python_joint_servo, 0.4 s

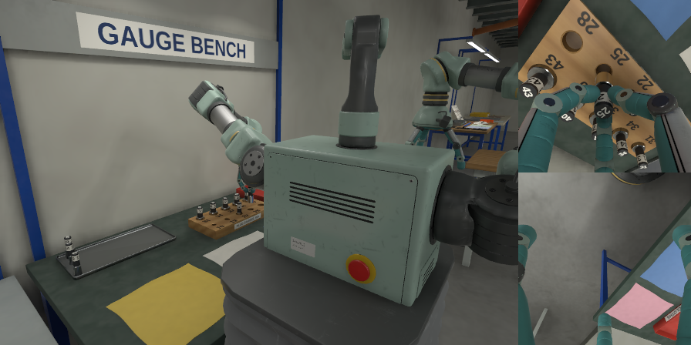R joints 116 15 -86 90 -108 125 124, 452 -20 1181, 0 0 -100, 0 100 0, 142, tips 0 -82 147, 71 41 147, -71 41 147. L joints -25 119 -7 88 142 -70 88, 391 588 980, 0 -1 -100, -26 -96 1, 12, tips 0 12 146, 12 -7 146, -13 -8 146. Torso joints 373. Base. Camera -481 -213 1372, 73 63 -26, 65 -76 0
right.servo_j([2.028, 0.263, -1.506, 1.562, -1.887, 2.173, 2.168])
right.gripper.move(0.142)
right.move_thumb(0.000, -0.082, 0.147)
right.move_index(0.071, 0.041, 0.147)
right.move_middle(-0.071, 0.041, 0.147)
left.servo_j([-0.432, 2.083, -0.123, 1.540, 2.474, -1.225, 1.540])
left.gripper.move(0.012)
left.move_thumb(0.000, 0.012, 0.146)
left.move_index(0.012, -0.007, 0.146)
left.move_middle(-0.013, -0.008, 0.146)
torso.move(0.373)
base.move(0.000, 0.000, 0.000)

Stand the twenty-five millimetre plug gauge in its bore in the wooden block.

right.servo_j([2.028, 0.264, -1.506, 1.563, -1.886, 2.173, 2.167])
left.servo_j([-0.476, 2.064, -0.108, 1.543, 2.437, -1.178, 1.535])
left.move_thumb(0.000, -0.009, 0.132)
left.move_index(-0.014, 0.008, 0.127)
left.move_middle(0.013, 0.008, 0.126)
